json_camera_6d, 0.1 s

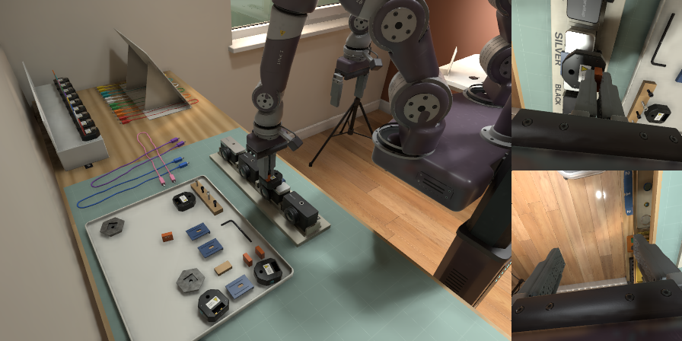R 280 -224 990, 0 79 62, -82 35 -45, 94. L 28 3 866, 0 78 62, -82 35 -45, 9. Base. Camera 657, 0 -79 -62
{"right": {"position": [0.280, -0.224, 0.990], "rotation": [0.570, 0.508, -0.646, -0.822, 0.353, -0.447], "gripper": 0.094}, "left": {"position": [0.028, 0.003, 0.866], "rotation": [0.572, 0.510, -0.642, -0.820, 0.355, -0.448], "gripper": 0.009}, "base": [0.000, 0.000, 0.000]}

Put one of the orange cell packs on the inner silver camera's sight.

{"right": {"position": [0.280, -0.223, 0.990], "rotation": [0.570, 0.508, -0.646, -0.822, 0.353, -0.447], "gripper": 0.094}, "left": {"position": [0.028, 0.005, 0.866], "rotation": [0.572, 0.511, -0.641, -0.820, 0.355, -0.449], "gripper": 0.000}, "base": [0.000, 0.000, 0.000]}
